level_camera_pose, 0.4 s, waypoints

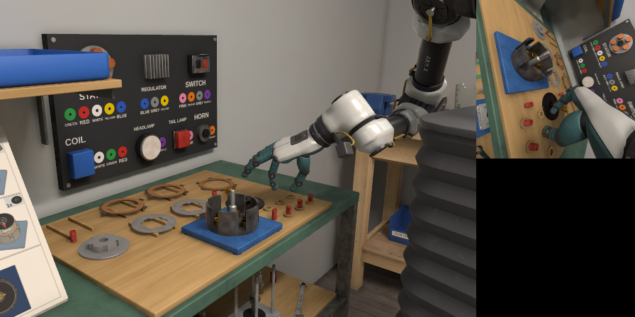R 108 323 926, -8 93 36, -99 -10 3, 62, tips 20 27 125, 21 68 127, 4 139 114, -16 134 108, -35 118 91. Base. Camera 405, 0 27 96, 100 -1 0
R527581482492593536401490503062t500500500i500500500m500500500r500500500l500500500 B500500500

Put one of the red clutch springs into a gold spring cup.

R537584488490593534401490497062t500499500
